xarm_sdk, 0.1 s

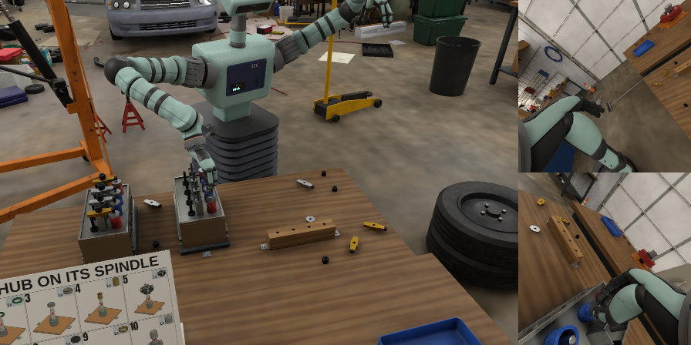R 516 -406 168, 1 -1 -100, 100 -7 1, 8, tips 12 28 104, 18 48 105, 3 49 104. L 455 319 537, 0 0 -100, -100 0 0, 81, tips 13 10 103, 18 -89 104, 3 -90 105. Base. Camera 1416 -850 834, -69 48 -53, 57 82 -1
right.set_servo_cartesian([515.6, -405.5, 167.5, 179.3, 0.3, 85.8])
right.set_gripper_position(86)
right.move_thumb(11.7, 27.9, 104.0)
right.move_index(17.7, 48.2, 104.6)
right.move_middle(3.1, 49.3, 104.4)
left.set_servo_cartesian([455.1, 318.6, 536.6, -179.7, 0.0, -90.1])
left.set_gripper_position(850)
left.move_thumb(12.7, 10.3, 103.3)
left.move_index(17.8, -89.0, 104.3)
left.move_middle(3.5, -89.5, 105.2)
base.move(0.0, 0.0, 0.0)

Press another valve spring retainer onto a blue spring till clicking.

right.set_servo_cartesian([514.7, -405.3, 153.7, 180.0, 0.1, 85.8])
right.set_gripper_position(0)
right.move_thumb(14.3, 38.3, 101.1)
right.move_index(16.9, 42.4, 102.6)
right.move_middle(3.2, 47.2, 104.1)
left.set_servo_cartesian([457.1, 317.9, 536.0, -179.8, 0.1, -90.1])
base.move(0.0, 0.1, 0.0)
